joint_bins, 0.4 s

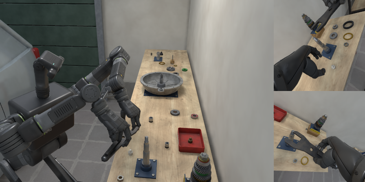R joints 125 22 -82 82 -98 87 -128, 571 -41 253, 0 0 -100, 98 18 0, 31, tips 14 24 124, 23 71 125, 5 70 125, -10 43 56, -22 42 51. L joints -26 138 55 118 94 -60 63, 480 153 168, -1 1 -100, -99 15 1, 43, tips 15 -17 124, 24 -75 125, 6 -76 125, -10 -40 66, -22 -39 59. Torso joints 183. Base. Camera 1054 -625 845, -50 74 -44, 83 56 -1

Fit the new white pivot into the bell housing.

128 128 128 128 128 128 128 44 128 128 128 128 128 128 128 128 128 128 128 128 128 128 128 102 129 112 147 76 147 167 115 128 128 128 128 128 128 128 128 128 128 128 128 128 128 128 129 128 128 128
